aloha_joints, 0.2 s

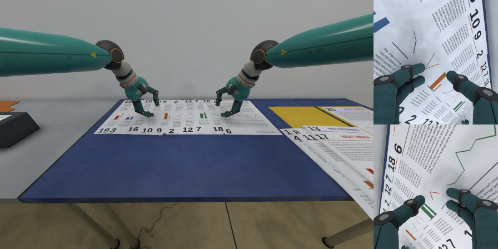R joints 74 38 -69 57 -102 48 -2, 672 -151 793, 39 27 -88, -72 -51 -47, 35, tips 0 -27 146, 12 26 147, -12 25 147. L joints 68 34 -53 56 -112 55 -5, 672 145 793, 38 -28 -88, 73 -50 47, 35, tips 0 27 146, 12 -26 147, -12 -26 147. Torso joints 472. Base. Head 0 35. Camera 196 0 1041, 82 0 -57, 0 -100 0
[1.191, 0.597, -0.923, 0.977, -1.950, 0.963, -0.095, 0.28, 0.000, 0.027, 0.146, 0.012, -0.026, 0.147, -0.012, -0.026, 0.147, 1.293, 0.669, -1.200, 1.001, -1.779, 0.833, -0.031, 0.28, 0.000, -0.027, 0.146, 0.012, 0.026, 0.147, -0.012, 0.025, 0.147, 0.472, 0.000, 0.000, 0.000, 0.000, 0.611]

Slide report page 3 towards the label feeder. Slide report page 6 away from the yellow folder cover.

[1.176, 0.577, -0.929, 0.943, -1.957, 0.927, -0.111, 0.28, 0.000, 0.027, 0.145, 0.012, -0.026, 0.147, -0.012, -0.025, 0.147, 1.275, 0.646, -1.203, 0.961, -1.781, 0.806, -0.054, 0.28, 0.000, -0.027, 0.146, 0.012, 0.026, 0.147, -0.012, 0.026, 0.147, 0.473, 0.000, 0.000, 0.000, 0.001, 0.611]
